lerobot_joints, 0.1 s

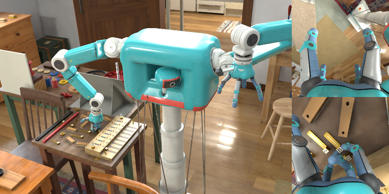R joints 26 77 -121 116 -4 -47 16, 35 -482 15, 0 -19 -98, -2 98 -19, 67, tips 0 -97 106, 12 0 123, 0 -17 79, -11 0 123. L joints 14 123 14 123 -48 94 -51, 269 379 559, 0 0 -100, 1 -100 0, 126, tips 0 73 123, 73 0 123, 0 -73 123, -73 0 123. Torso joints 631. Base. Camera 1318 573 1162, -76 -41 -50, -45 89 -6
{"right_j1.pos": 25.9, "right_j2.pos": 77.0, "right_j3.pos": -120.7, "right_j4.pos": 115.9, "right_j5.pos": -3.8, "right_j6.pos": -46.9, "right_j7.pos": 16.0, "right_grip.pos": 53, "right_thumb_x.pos": 0.0, "right_thumb_y.pos": -97.5, "right_thumb_z.pos": 105.7, "right_index_x.pos": 11.7, "right_index_y.pos": 0.0, "right_index_z.pos": 123.3, "right_middle_x.pos": 0.0, "right_middle_y.pos": -17.3, "right_middle_z.pos": 78.9, "right_ring_x.pos": -11.0, "right_ring_y.pos": 0.0, "right_ring_z.pos": 123.1, "left_j1.pos": 13.6, "left_j2.pos": 122.7, "left_j3.pos": 14.3, "left_j4.pos": 122.7, "left_j5.pos": -47.8, "left_j6.pos": 93.6, "left_j7.pos": -51.0, "left_grip.pos": 100, "left_thumb_x.pos": 0.0, "left_thumb_y.pos": 72.7, "left_thumb_z.pos": 123.1, "left_index_x.pos": 72.8, "left_index_y.pos": 0.0, "left_index_z.pos": 123.1, "left_middle_x.pos": 0.0, "left_middle_y.pos": -72.8, "left_middle_z.pos": 123.1, "left_ring_x.pos": -72.8, "left_ring_y.pos": 0.0, "left_ring_z.pos": 123.1, "t1.pos": 631.5, "forward.pos": 0.0, "left.pos": 0.0, "turn_left.pos": 0.0}

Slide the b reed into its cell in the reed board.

{"right_j1.pos": 25.9, "right_j2.pos": 77.0, "right_j3.pos": -120.7, "right_j4.pos": 115.9, "right_j5.pos": -3.8, "right_j6.pos": -46.9, "right_j7.pos": 16.0, "right_grip.pos": 53, "right_thumb_x.pos": 0.0, "right_thumb_y.pos": -98.3, "right_thumb_z.pos": 104.9, "right_index_x.pos": -2.8, "right_index_y.pos": 0.0, "right_index_z.pos": 115.4, "right_middle_x.pos": 0.0, "right_middle_y.pos": -16.9, "right_middle_z.pos": 79.1, "right_ring_x.pos": 4.3, "right_ring_y.pos": 0.0, "right_ring_z.pos": 114.4, "left_j1.pos": 13.6, "left_j2.pos": 122.7, "left_j3.pos": 14.3, "left_j4.pos": 122.7, "left_j5.pos": -47.8, "left_j6.pos": 93.6, "left_j7.pos": -51.0, "left_grip.pos": 100, "left_thumb_x.pos": 0.0, "left_thumb_y.pos": 72.7, "left_thumb_z.pos": 123.1, "left_index_x.pos": 72.8, "left_index_y.pos": 0.0, "left_index_z.pos": 123.1, "left_middle_x.pos": 0.0, "left_middle_y.pos": -72.8, "left_middle_z.pos": 123.1, "left_ring_x.pos": -72.8, "left_ring_y.pos": 0.0, "left_ring_z.pos": 123.1, "t1.pos": 631.5, "forward.pos": 0.2, "left.pos": 0.0, "turn_left.pos": 0.0}
